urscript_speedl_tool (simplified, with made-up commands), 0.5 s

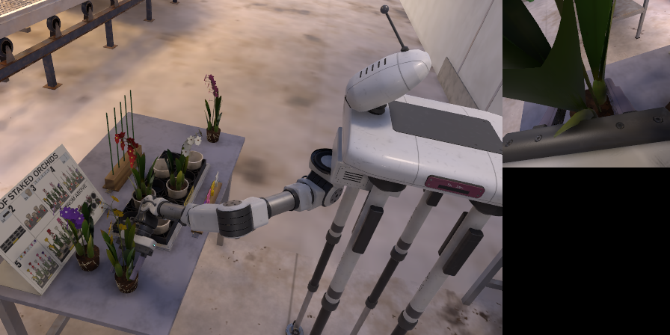R -267 1022 736, -26 50 -83, -95 1 30, 58. Base. Camera 1107, 8 61 79, 99 -13 0

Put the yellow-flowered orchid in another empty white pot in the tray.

speedl(in_tool([0.116, 0.069, -0.107, -0.44, 0.01, 0.24]), a=5)
rq_move(144)
set_base([0.000, 0.000, 0.000])
